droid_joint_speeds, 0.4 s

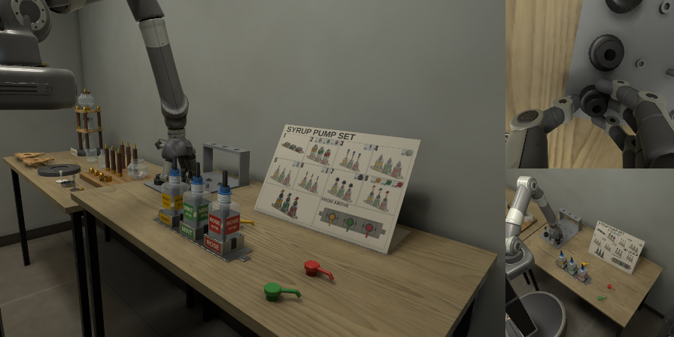R joints -36 58 -11 111 42 14 -39, 491 216 35, 6 2 -100, 92 38 6, 38, tips 0 -24 174, 30 17 175, 0 37 179, -30 14 174. Torso joints 924. Base. Camera 88 -882 381, 52 82 -23, 85 -53 3

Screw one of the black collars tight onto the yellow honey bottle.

[0.03, -0.15, -0.02, 0.11, -0.17, 0.07, -0.16, 0.85, 0.000, 0.000, 0.000, 0.000, 0.000, 0.000, 0.000, -0.002, -0.003, 0.000, 0.002, 0.000, 0.000, 0.000, 0.000, 0.000]
